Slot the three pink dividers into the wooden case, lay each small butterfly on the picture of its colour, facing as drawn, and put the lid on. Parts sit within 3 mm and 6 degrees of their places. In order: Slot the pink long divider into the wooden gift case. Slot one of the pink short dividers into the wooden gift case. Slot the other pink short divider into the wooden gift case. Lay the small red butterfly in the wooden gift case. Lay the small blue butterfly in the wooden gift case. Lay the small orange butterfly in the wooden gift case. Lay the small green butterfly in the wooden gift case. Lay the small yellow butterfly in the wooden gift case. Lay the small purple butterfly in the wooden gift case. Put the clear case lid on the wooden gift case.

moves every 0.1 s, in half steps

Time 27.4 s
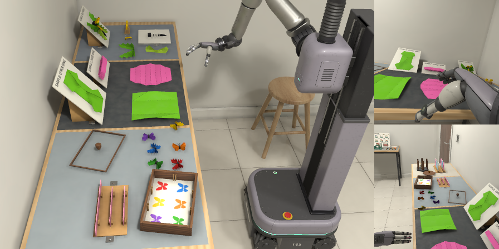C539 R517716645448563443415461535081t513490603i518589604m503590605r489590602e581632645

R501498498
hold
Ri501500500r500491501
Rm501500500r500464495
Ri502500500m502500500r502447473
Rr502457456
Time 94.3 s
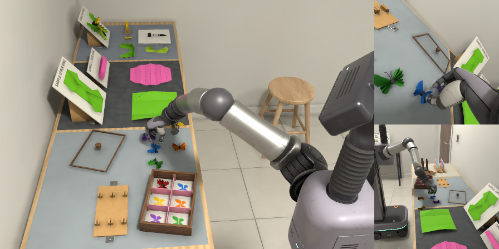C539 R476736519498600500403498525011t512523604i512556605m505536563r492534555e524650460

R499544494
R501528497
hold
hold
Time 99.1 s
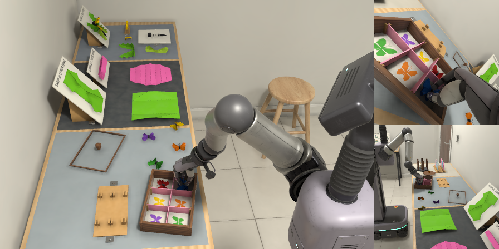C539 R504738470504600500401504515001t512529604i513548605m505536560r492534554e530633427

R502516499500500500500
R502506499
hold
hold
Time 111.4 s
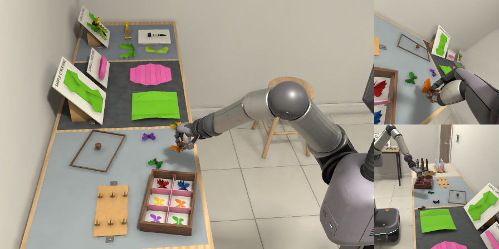C539 R500716491483598507434483573001t513529605i513548605m506537560r492534554e564626434

R505500409503452496500
R504498410501454493500
R503498412500454487500
R503498417499456482500
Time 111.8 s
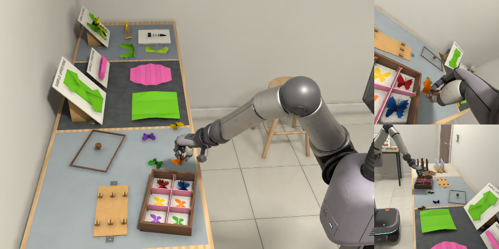C539 R501716476485599504416485552001t513529605i513548605m506537560r492534554e569622434

R502498419498458479500
R500502420497458477500
R501514418498458479500
R500530420497458481500
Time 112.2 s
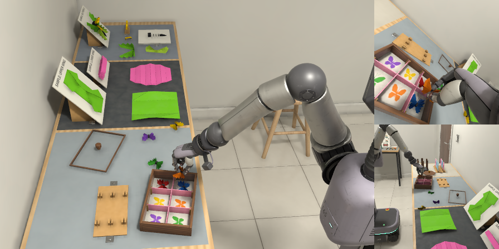C539 R501718460499600501404499526001t513529605i513548605m506537560r492534554e572619443

R503556433498464488500
R501574452498474492500
R501564472
R501536486499494498500
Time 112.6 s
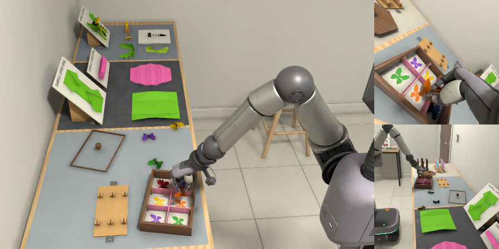C539 R502727453504600500401504512001t513529605i513548605m506537560r492534554e566623443

hold
hold
hold
hold
hold
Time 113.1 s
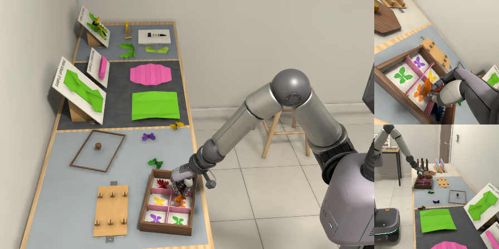C539 R502729452504600499401504512001t513529605i513548605m506537560r492534554e565623443

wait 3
R503520501
R503540501501502502500
R503552501e465538460
R500548500
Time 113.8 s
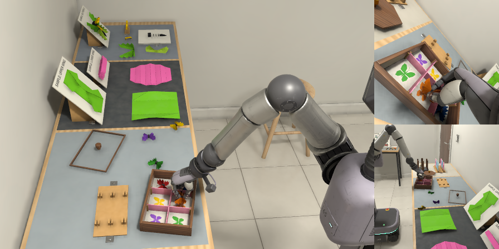C539 R502734453503600500401503512001t513529605i513548605m506537560r492534554e562627439

R502538499
R502528499
hold
hold
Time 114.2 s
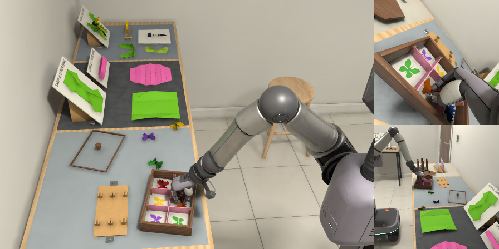C539 R502740453503600500401503513001t513529605i513548605m506537560r492534554e558631436

R502500499
hold
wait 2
Ri500499500
Rt500501500
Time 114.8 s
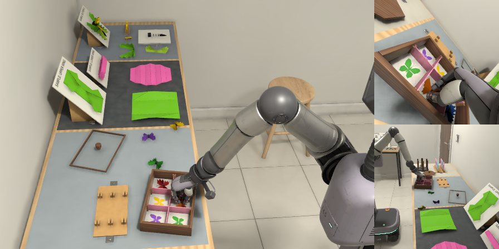C539 R502740453503600500401503513001t513529605i513548605m506537560r492534554e558631436

Rt500499500i500501500
Rt500497500i500502500
Rt500496500i500503500
Rt500498500i499503500
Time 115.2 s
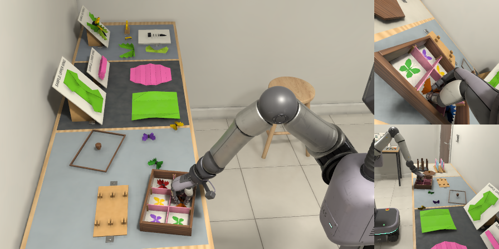C539 R502740453503600500401503513004t513526605i513550605m506537560r492534554e558631436

Rm500500501r500500501
Ri500502500
R502496499m500500502
R502484499i500501500r500500501
R502468499
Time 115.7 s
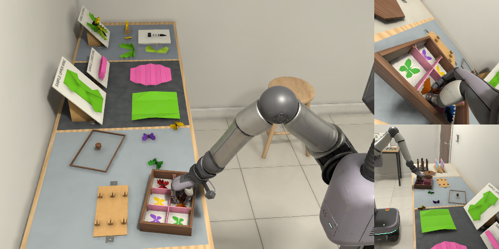C539 R502740453503600500401503513006t513526605i513552605m506537562r492534555e558631436

R501446497
R501432497
R502426499
R502430499
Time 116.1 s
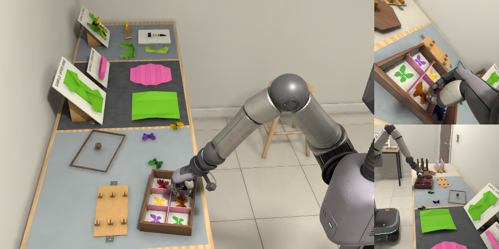C539 R502730453503600500401503513006t513526605i513552605m506537563r492534555e565624441

R502450499
hold
hold
hold
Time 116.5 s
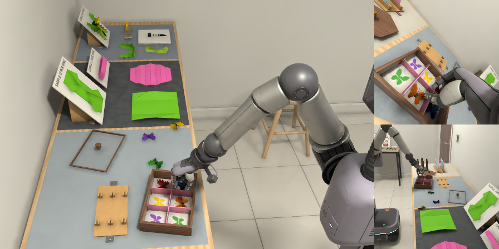C539 R502724453503600500401503513006t513526605i513552605m506537563r492534555e569620444

hold
hold
hold
R499500498
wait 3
B500500501
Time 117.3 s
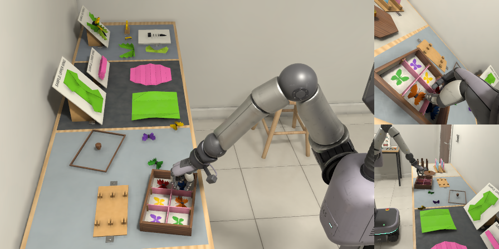C539 R502724453503600500401503513006t513526605i513552605m506537563r492534555e569621444

B500497510
B499492527
B499486545
B499482557
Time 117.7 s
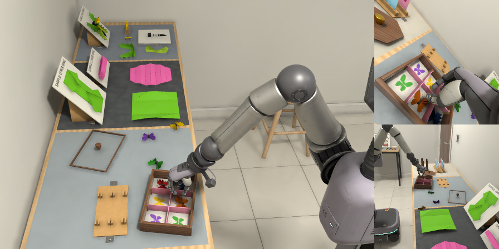C539 R499724446503600500400503505006t513526605i513552605m506537563r492534555e567621443

B499480561
B499482559
B499485549
B499490533
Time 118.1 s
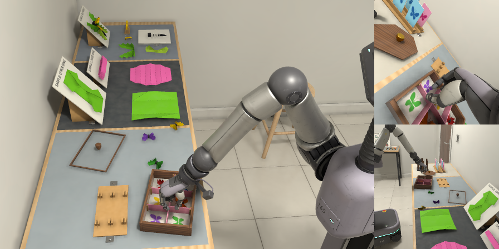C539 R495724432503600500401503489006t513526605i513552605m506537563r492534555e562621439

B499495515
hold
hold
hold
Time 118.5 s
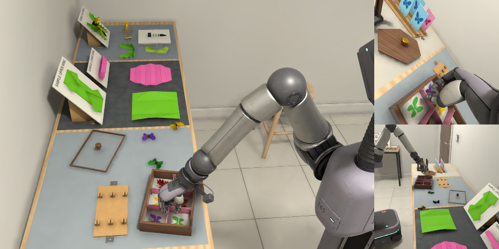C539 R495724429503600501401503486006t513526605i513552605m506537563r492534555e561621439

hold
R493498532499488504500t500497500i500504500
R488498564498478511500
R482498592498468519500
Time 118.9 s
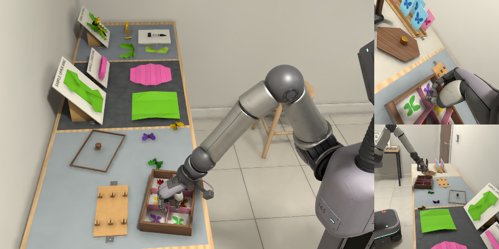C539 R493723434501600500402501481009t513524605i513555605m506537563r492534555e560620444

R483500603501466524500
R483500604504464526500
R481498605505462523500e492516617
R479498605508462517500e504526643
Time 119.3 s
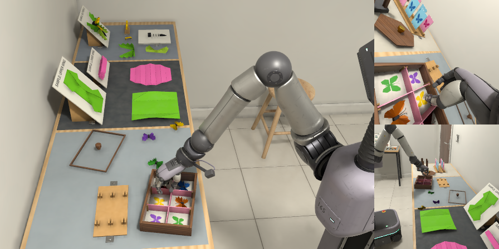C539 R489723451487599500409488460011t513523605i513556605m506537563r492534555e557622463

R480500607510464510500e510532631
R475500613512464506500e494528571
R474500617512460499500e469528507
R473500615509458488500e446534478
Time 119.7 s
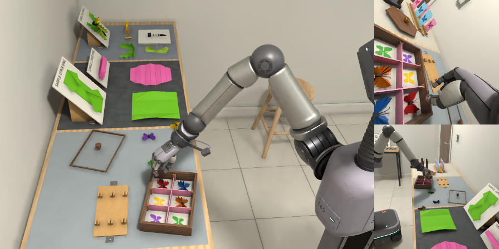C539 R485723471481598502421486441011t513523605i513556605m506537563r492534555e556626477

R477500612505458478500
R476502610502460475500
R478510610499462476500
R481528597497466480500
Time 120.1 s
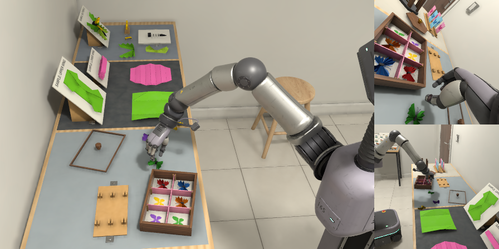C539 R480724490494600500436496423011t513523605i513556605m506537563r492534555e545637477

R486554573497474488500
R494554545
R498536519500494500500
hold
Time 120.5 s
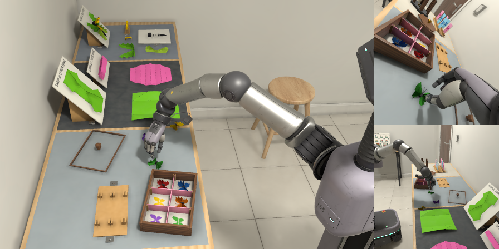C539 R479733500499600498445498417011t513523605i513556605m506537563r492534555e539650483

hold
hold
hold
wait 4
R502520500
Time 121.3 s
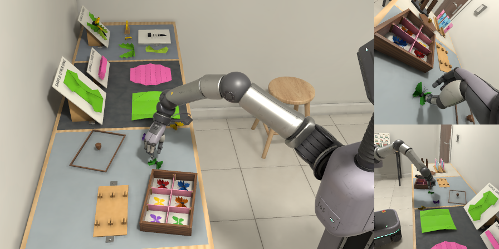C539 R479733500499600498445498416011t513523605i513556605m506537563r492534555e539650483

R502540500
R502550500e491534514
R502544498e493530514
R502528500e498520511
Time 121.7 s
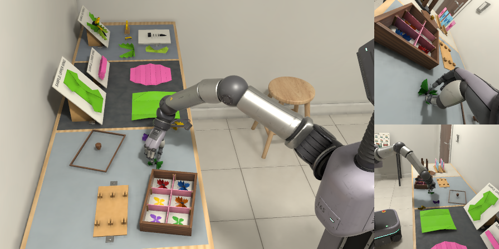C539 R479740500499600498445498416011t513523605i513556605m506537563r492534555e538655485

hold
hold
R502498498
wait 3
Rt500506500i500496500
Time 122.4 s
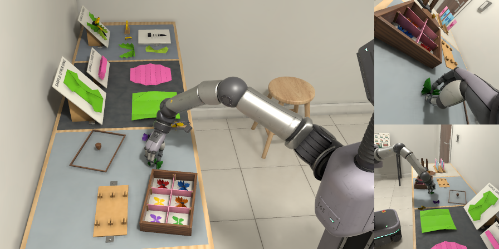C539 R479742500499600498445498416011t513523605i513556605m506537563r492534555e538656485

Ri500495500
Rt500506500i500495500
Rt500505500i500495500
Rt500502499i500498499m500500499
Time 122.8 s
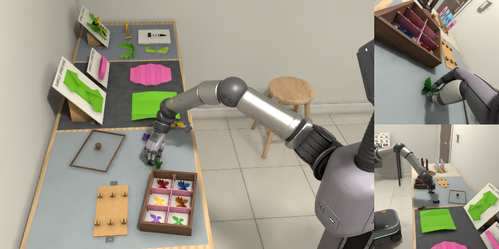C539 R479742500499600498445498416001t513530605i513550606m506537563r492534555e538656485

Rt500503499i500497499r500500499
R502494500m500500498
R502480500
R502462500r500500499
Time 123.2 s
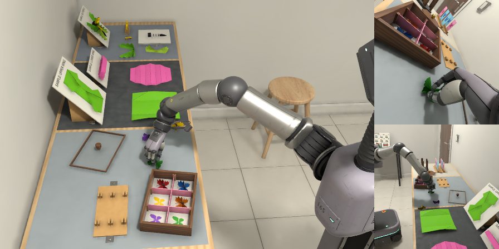C539 R479740500499600498445498417001t513530604i513550605m506537561r492534554e538655485

R502442498
R502434498
R502448498
hold
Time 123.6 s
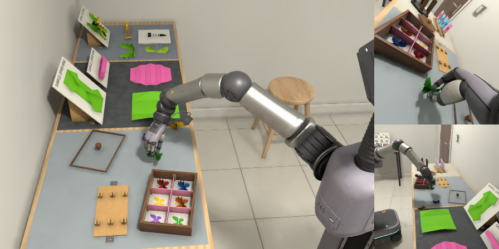C539 R479731500499600498445498417001t513530604i513550605m506537561r492534554e540650483

R502490500
hold
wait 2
R504462489502502500500
R509430477502508500500e523442476
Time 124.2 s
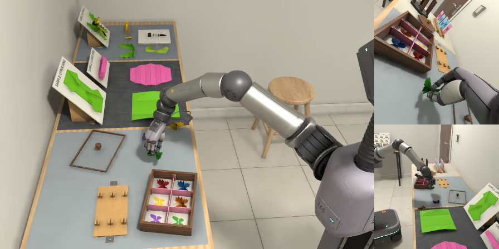C539 R479730500499600499445498417000t513530604i513549605m506537561r492534554e540648483

R515414451503520505500
R527426430504532509500
R532452417504540516500
R536474414504542518500
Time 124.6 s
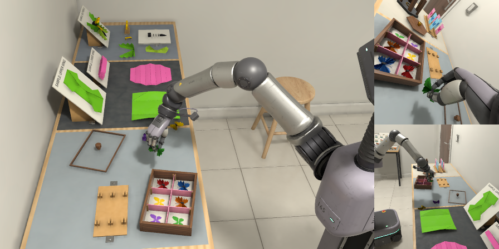C539 R482717490494600501433497426000t513530604i513549605m506537561r492534554e548632474

R535490412500542518500
R537496409497544515500e557446462
R536500408494544510500e546456450
R538500405493544504500e538464444
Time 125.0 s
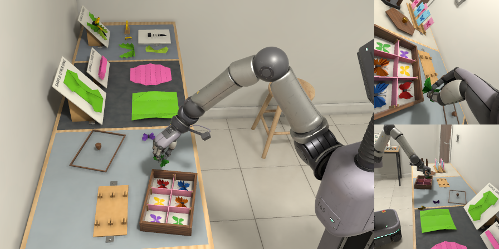C539 R487716475485599503417489446000t513530604i513549605m506537561r492534554e558622467

R535500404492544500500e534470435
R536500406491546496500e529476421
R532500408490544490500e528484416
R531500411490544484500
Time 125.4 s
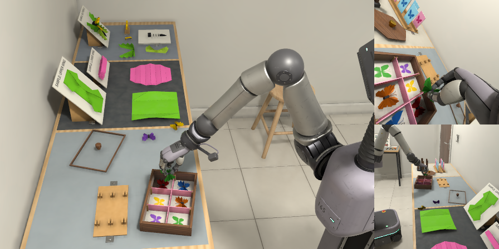C539 R493716459487599502405488470000t513530604i513549605m506537561r492534554e564617454

R527500414493542479500
R526502416495540477500
R526516416497540478500
R524532418499540480500
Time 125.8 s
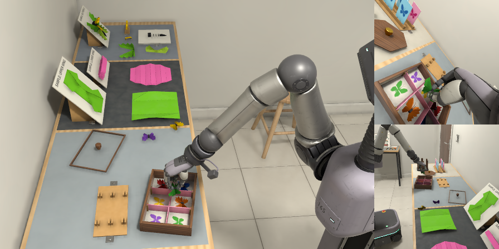C539 R498717444500600500400500494000t513530604i513549605m506537561r492534554e568616445

R522560433501532485500
R515574451500522492500
R509560475
R504532489
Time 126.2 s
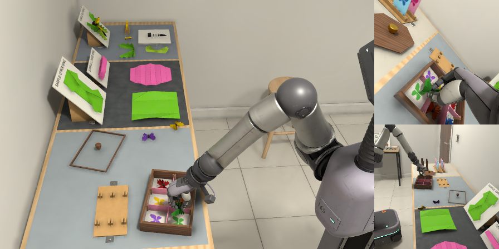C539 R501727435507600500401507510000t513530604i513549605m506537561r492534554e565622428

hold
R502500500
hold
hold
hold
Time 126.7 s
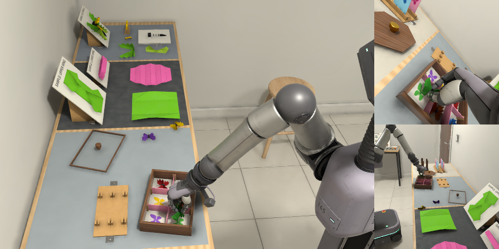C539 R501729435507600500401507510000t513530604i513549605m506537561r492534554e564624427

hold
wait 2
Re496496511
Rt501502500
Re494494520
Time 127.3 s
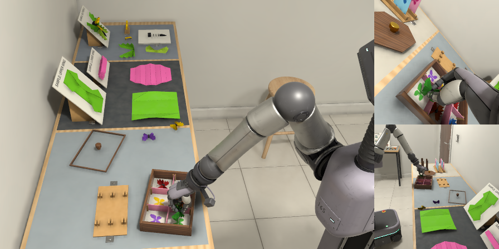C539 R501729435507600500401507510000t513530605i513549605m506537561r492534554e564623428

hold
Re494494520
hold
Rt500502499e494494520
